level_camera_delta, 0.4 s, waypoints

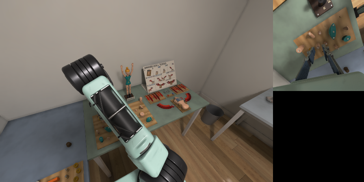R -273 665 485, 0 100 -1, 17 -1 -99, 32. Base. Camera 766, 0 64 77, 100 0 0

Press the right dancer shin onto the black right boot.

R494502502500500501500 B500500500
